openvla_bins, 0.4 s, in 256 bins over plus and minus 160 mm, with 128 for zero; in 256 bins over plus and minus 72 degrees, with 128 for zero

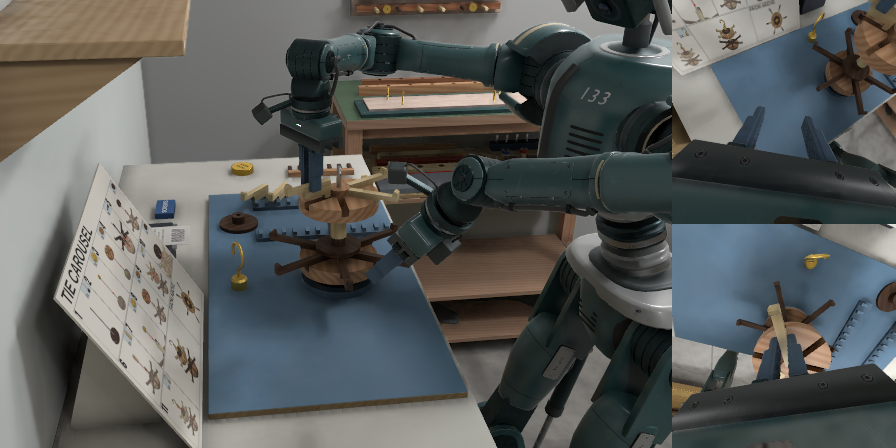R -41 -70 1345, -1 89 45, -62 -35 70, 11. L 74 59 1147, -53 54 66, 56 -36 75, 52. Base. Camera 756, 1 -90 -44

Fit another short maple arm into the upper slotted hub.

129 134 132 128 128 128 0 128 128 128 128 128 128 122 128 128 128
